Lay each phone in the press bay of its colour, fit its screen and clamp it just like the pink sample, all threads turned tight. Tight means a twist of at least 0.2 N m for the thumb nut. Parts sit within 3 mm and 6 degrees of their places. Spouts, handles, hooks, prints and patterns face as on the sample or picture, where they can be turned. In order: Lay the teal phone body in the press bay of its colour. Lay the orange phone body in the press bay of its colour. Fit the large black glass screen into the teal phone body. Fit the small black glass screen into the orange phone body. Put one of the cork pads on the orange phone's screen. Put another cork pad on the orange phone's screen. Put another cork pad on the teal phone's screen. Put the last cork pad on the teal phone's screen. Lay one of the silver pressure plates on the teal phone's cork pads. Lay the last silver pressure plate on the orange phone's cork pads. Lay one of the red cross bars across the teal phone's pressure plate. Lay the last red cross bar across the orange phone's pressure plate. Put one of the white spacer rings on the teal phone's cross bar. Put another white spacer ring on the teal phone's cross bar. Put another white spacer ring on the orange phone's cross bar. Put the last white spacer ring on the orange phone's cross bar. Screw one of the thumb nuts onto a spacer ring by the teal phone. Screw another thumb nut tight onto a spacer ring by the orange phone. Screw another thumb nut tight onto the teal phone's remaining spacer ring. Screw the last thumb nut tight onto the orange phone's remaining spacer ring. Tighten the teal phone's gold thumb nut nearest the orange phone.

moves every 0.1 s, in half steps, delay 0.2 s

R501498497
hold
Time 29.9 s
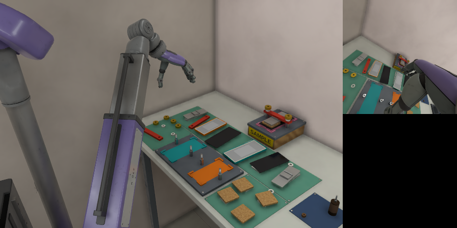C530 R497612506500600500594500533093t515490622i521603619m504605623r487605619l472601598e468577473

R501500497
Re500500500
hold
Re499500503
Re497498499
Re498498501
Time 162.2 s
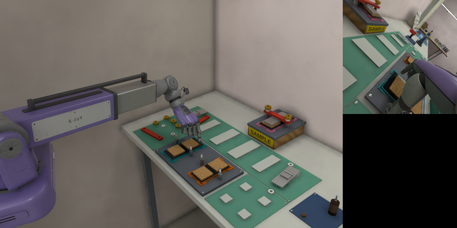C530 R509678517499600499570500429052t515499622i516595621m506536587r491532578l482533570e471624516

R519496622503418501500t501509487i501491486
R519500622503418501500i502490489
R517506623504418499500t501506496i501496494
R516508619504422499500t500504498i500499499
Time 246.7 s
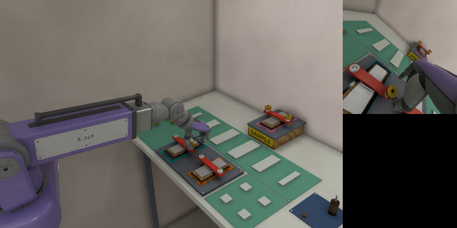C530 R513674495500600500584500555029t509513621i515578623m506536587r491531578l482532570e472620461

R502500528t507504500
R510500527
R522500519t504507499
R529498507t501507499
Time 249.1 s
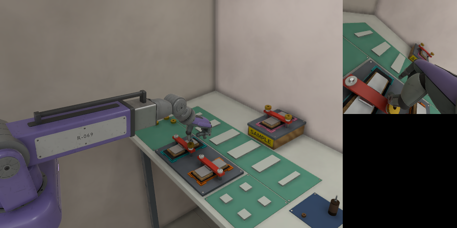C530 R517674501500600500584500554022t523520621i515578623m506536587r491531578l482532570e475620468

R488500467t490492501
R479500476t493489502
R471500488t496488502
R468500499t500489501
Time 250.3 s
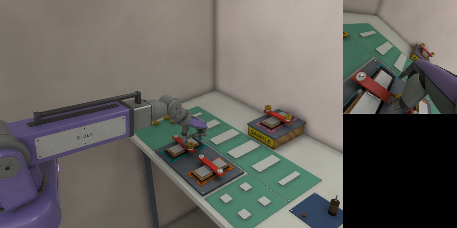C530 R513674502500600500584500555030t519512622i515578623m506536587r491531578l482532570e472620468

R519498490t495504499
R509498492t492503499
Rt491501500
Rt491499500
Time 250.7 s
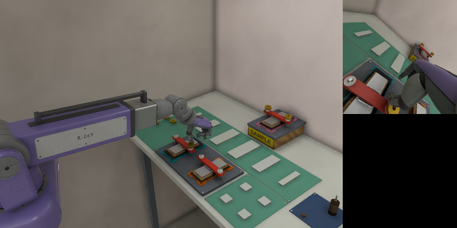C530 R517674501500600500584500554024t522518620i515578623m506536587r491531578l482532570e475620468

Rt492498500
Rt492496500
R500500493
R504500485t494494501
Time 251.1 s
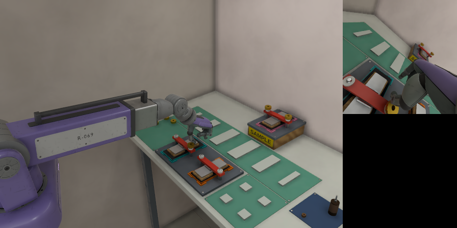C530 R517674501500600500584500554020t516522620i515578623m506536587r491531578l482532570e476620468

R507500474t494492501
R502500467
R492502467t496489501
R481502474t499490501
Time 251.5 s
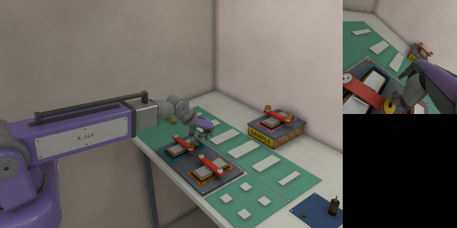C530 R518674499500600500584500554019t512523619i515578623m506536587r491531578l482532570e477620466

R473500482t502492501
R471498495t505497500
R473498506t505500500
R479498516t506501500
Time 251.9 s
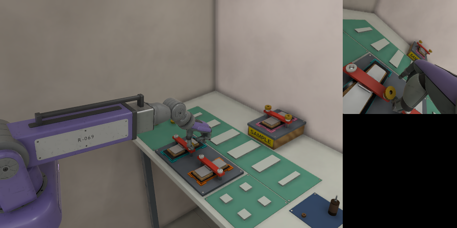C530 R514674494500600500584500555029t510514620i515578623m506536587r491531578l482532570e473620461

R489498524t506502500
R502498528
R510498527t505502499
R522500519
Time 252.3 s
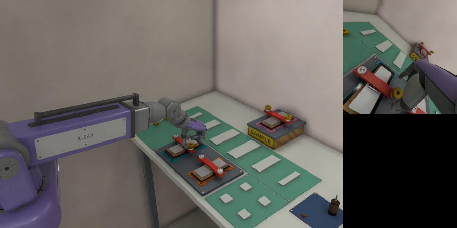C530 R510674498500600500584500555031t514511621i515578623m506536587r491531578l482532570e470620464

R529500507t500502499
R530498495t498502500
R528498484
R531498475t493502500
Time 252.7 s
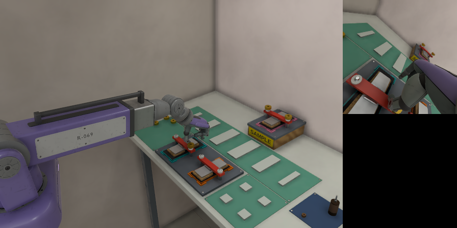C530 R515675502500600500584500555029t520513620i515578623m506536587r491531578l482532570e473620468

R531500467
R513502458t489497500
R487500456t491496500
R464498464t498500502
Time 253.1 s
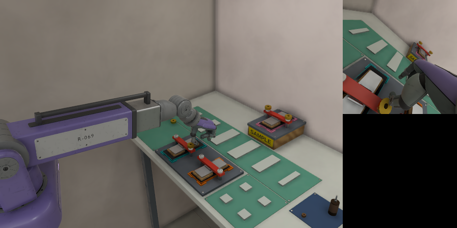C530 R520674497500600500584500554024t517518620i515578623m506536587r491531578l482532570e479620465

R454498478t501502502
R447496497
R448494513
R464494512t501501500
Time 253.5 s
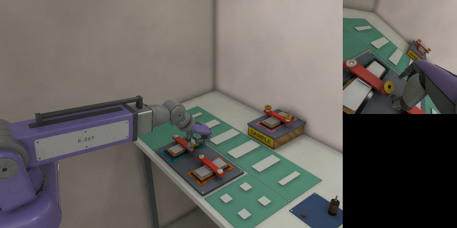C530 R513675491500600500584500555026t514517622i515578623m506536587r491531578l482532570e473620459

Rt501500500
R499498498
hold
hold
hold
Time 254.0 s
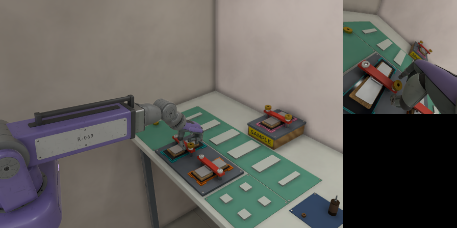C530 R507674493500600500584500555025t515518622i515578623m506536587r491531578l482532570e466620460

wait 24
R512500514
R522502526
R521502532
R513500527500500500500
R514500522t501506500
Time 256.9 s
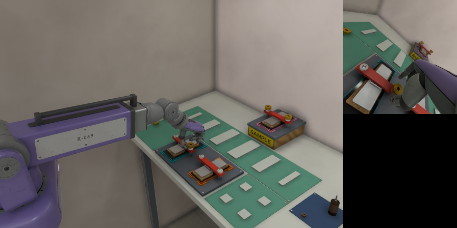C530 R510674496500600500584500555026t515517622i515578623m506536587r491531578l482532570e469620462

R523500516t499507499
R526500507t498508499
R528498496t497509499
R525498483t495507499
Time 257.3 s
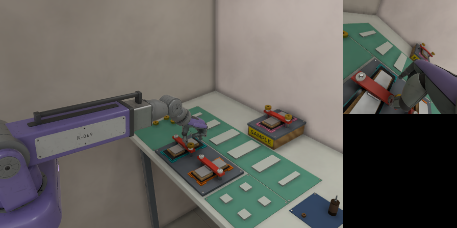C530 R512674501500600500584500555029t518513623i515578623m506536587r491531578l482532570e472620467

R521500474t493504499
R509500470
R501500468t494496500
R488500472t495494501
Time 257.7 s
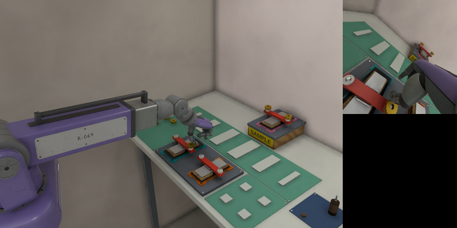C530 R517674500500600500584500554018t518524621i515578623m506536587r491531578l482532570e476620467

R481500474t497492501
R472498473t499493501
R466498474t501492501
R460496490t503495501
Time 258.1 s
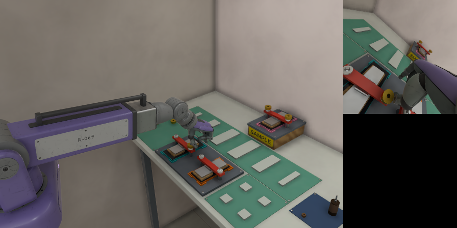C530 R516675495500600500584500555019t511523621i515578623m506536587r491531578l482532570e475620462

R461494507t504500500
R472496509
hold
hold
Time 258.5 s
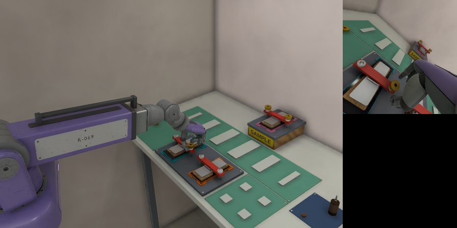C530 R509674493500600500584500555027t513516622i515578623m506536587r491531578l482532570e467620460

hold
hold
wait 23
R499500498500476500500i499506499
R499504498498450501500t500503500i499503499
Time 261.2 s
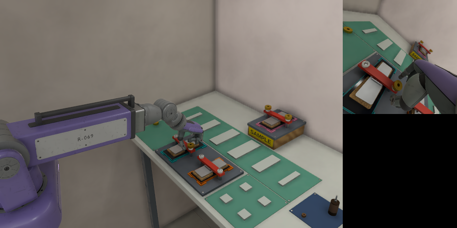C530 R507674493500600500584500555025t515517622i515578623m506536587r491531578l482532570e466620460

R501504497499426503500t500504501i500498500
R501504497501412502500t500503500
R501500497503416501500t500503500i500494500
R501500497503430501500t500503500i500499500
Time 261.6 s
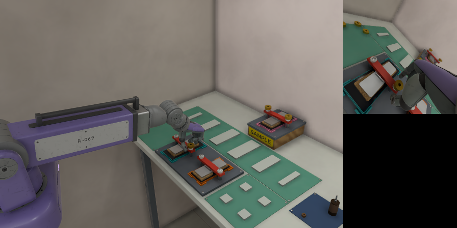C530 R507675493499600498557502582023t515520622i515579623m506536587r491531578l482532570e476620455

R501498497501460502500i500499500
Rt500503500i500497500
R499498498t500504500i500493500
Rt500504500i500492500
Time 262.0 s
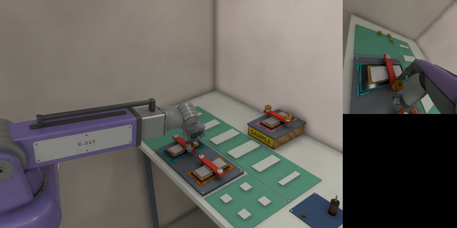C530 R507675493500600499520501598019t515522622i515577623m506536587r491531578l482532570e484621453

Rt500504500i500492500
Rt500504500i501493499
Rt500504500i501494499
Rt501507498i501492499
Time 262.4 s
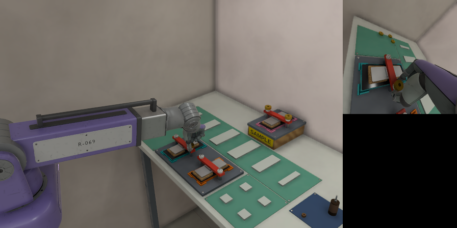C530 R507675493499600499520501598009t515527622i515566623m506536587r491531578l482532570e484621454

Rt503524490i504475493m500499497r500499496l501499498
Rt505538479i507460482m500498496l501499496
Rt506542475i508455477m500498496r500499496
Rt506540478i506457478m500498496r500499496l502499496
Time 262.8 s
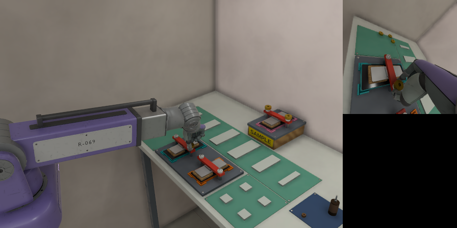C530 R507675493499600499520501598005t515530622i518564623m506536585r491531577l482532569e484621454

Rt506533484i506464485m501498496r500499496l502500496
Rt504525489i504473490m501499496r500499496l501500496
Rt504521492i503478493m500499496r500499496l501499496
Rm500499496r500499496l500499496
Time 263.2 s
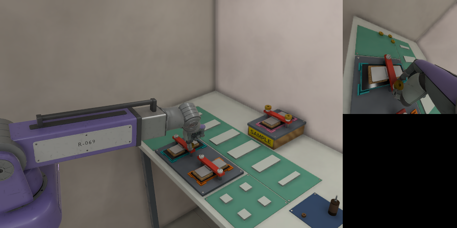C530 R507675493499600499520501598003t515530622i516564623m507533580r492530573l484531563e484621454

Rm500499496r500499496
Rm500499496r500499496
Rm500500496r500500496l500501499
R499498498502502499500
R499498498500520500500
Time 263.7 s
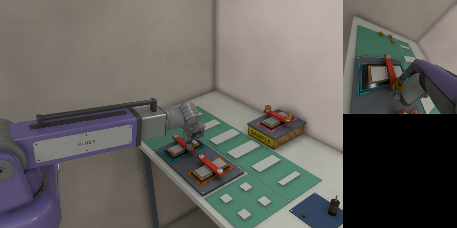C530 R507675493499600499520501598003t516530622i515564622m507532574r492528567l483530558e484621454

R499498498500538500500m500500497r500500497
R499498498500546500500
R499498498502548499500t503526489i505473491
R499498498501548497500t502524490i504475492l501500500
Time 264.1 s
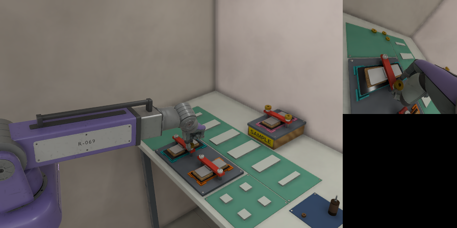C530 R507675493499600499537501593004t516530622i515564622m507532571r492528565l483531557e481621454

R499498498499550498500t503528488i505471490
R499498498500550500500t503527488r500500497
R501498497500550500500t504528488
R499498498500548500500t504524491i503475492
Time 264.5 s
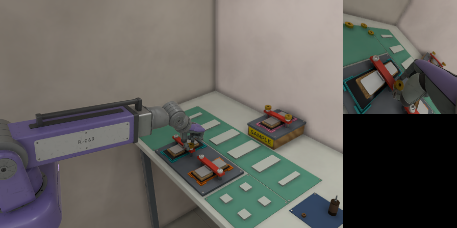C530 R507675493499600499566501575003t515530622i516564623m507532569r492528565l484531556e472621456

R499498498499544498500t505523491i503476492
R501498497501528497500t504522491i504477493l500500501
R501498497502512499500
Rr500501499
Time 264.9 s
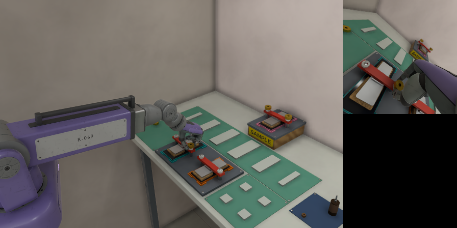C530 R507675494500600499586501550003t515530622i516564623m507532569r492528564l484531556e466621461

Rt505527489i504473491
Rt506531486i505469488
R498498497498508501500t507537481i508462483
R498498497498524501500t508540478i509459480
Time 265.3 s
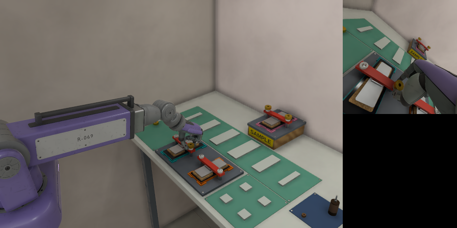C530 R507675494500600500588500548003t515530622i515564622m507532569r492529564l483531556e465621461

R501498497500534500500t508543474i510455476
R501498497502538499500
R501498497499540498500
R501498497499540498500
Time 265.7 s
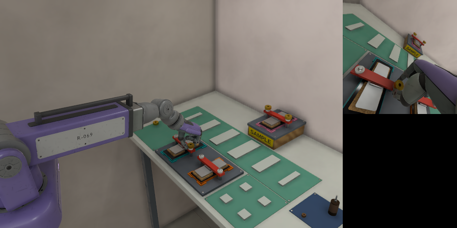C530 R507675494499600500594501533003t515530622i516564622m507532569r492529564l483531556e464621464

R501498497500540500500
R501498497500540500500
R501498497500532500500
hold
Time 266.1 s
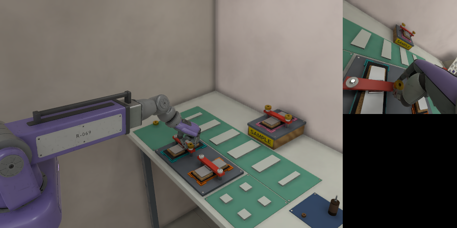C530 R507675494500600500600500502002t513531622i516564622m507532569r492529564l483531556e462621472

hold
Rt512543474
hold
R499498496500504500500
R499498496500516500500
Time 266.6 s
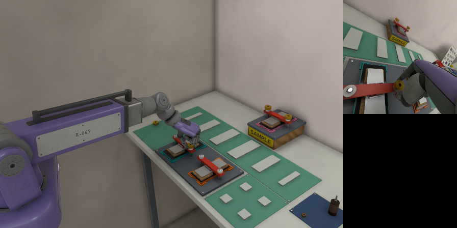C530 R507675494500600500600500495002t512531622i516564623m507532569r492529564l483531556e462621474

R501498497500530500500t513543473
R501498497498538501500
R499498496498540501500
R498498497500540500500
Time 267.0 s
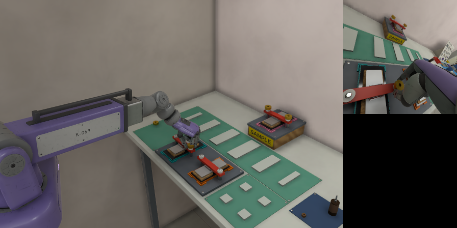C530 R507675494500600500599500484003t512530622i516564623m507532569r492529564l483531556e462621476

R499498498500538500500
R499498496500524500500
R499498496
R497498492498504501500t506540475
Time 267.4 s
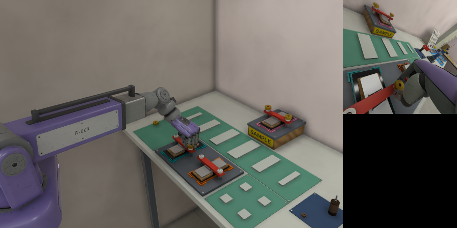C530 R508675494500600500591500458003t512530622i517564623m507532569r492529564l483531556e464621483

hold
hold
R496498493500514500500
R497498495500528500500
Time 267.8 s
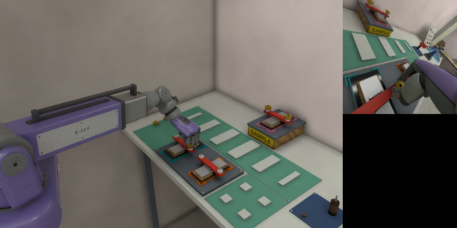C530 R508676494500600499589499454000t520532621i516563622m507532569r492529564l483531556e465621485

R497498495500536500500
R497498492501538502500
R497498492499538503500
R494498492499534503500t500535478i508457476
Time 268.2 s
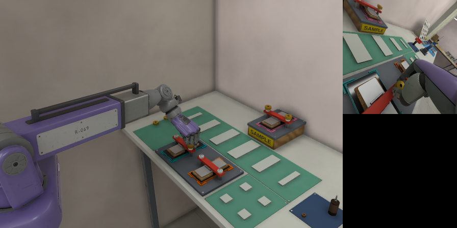C530 R508676494501600500579499438000t518533621i517563622m507532569r492529564l483531556e467621490

R486496497499522503500t496520488i509459474
hold
R484496498
hold
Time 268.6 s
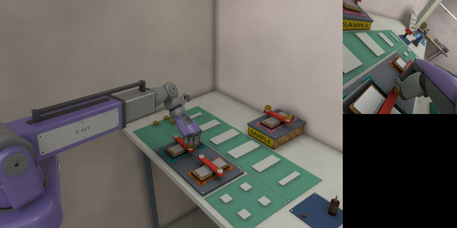C530 R510676493501600499565499424000t526555612i517556621m507532569r492529564l483531556e471622494

hold
Rt496514490i508463478m500501502r499500500l500500502
Rt493496501i503482493m500500503r499500504
R484496498t489473508i499508501m500502510r499501509l500500507
Rt488465509i497518502m499501513r500501507l500500509
Rt488464510i496519501m499502511
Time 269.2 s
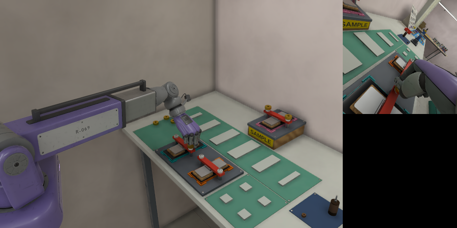C530 R510676494500600499565499424000t527555613i518557621m507533571r492529565l483531557e471621494

Rt487459509i498512500m500503508r500501503
Rt481457508i499503500m500501503r500501503l500501502
Rt482457506i500499500m500502502r500501503l500501502
Rt478458504m500501501r500501503l500501502
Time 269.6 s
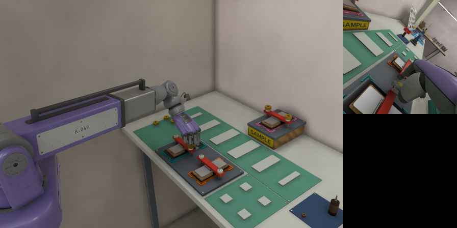C530 R509674493500600499564499423000t528541615i515576623m506535586r492530574l482531566e471620494

Rt495498500l500501504
Rt504515501
Rt507518501
hold
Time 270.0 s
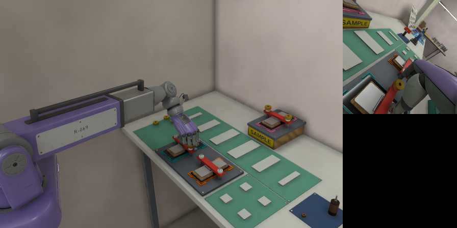C530 R507675494500600499565500424035t509505622i515575623m507536587r492531578l482532569e470621494

Rt502505499
hold
hold
hold
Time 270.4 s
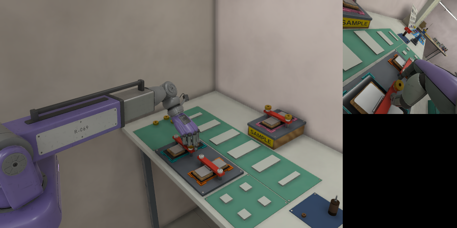C530 R508675494500600499565500424021t515520622i515575623m507536587r492532578l482532570e470621494

R498476501502496499500
R496458512502490499500t500503500i500496500m500500499
R490462535500474500500t500499500i500499500m499500500
R484480563500456500500t500502500i500497500
